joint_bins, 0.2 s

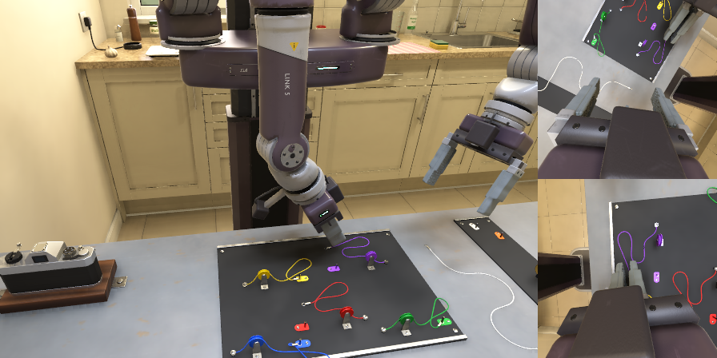R joints -23 52 38 87 -81 -28 6, 350 47 34, -7 48 -87, 99 14 -1, 11. L joints 27 38 26 108 -110 -30 16, 391 239 136, 16 -44 -88, -94 -34 0, 94. Torso joints 814. Base. Camera 825 -155 454, -85 14 -52, 16 99 1

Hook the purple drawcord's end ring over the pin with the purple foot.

127 135 131 120 134 128 122 31 128 128 128 128 128 128 128 254 128 128 128 128
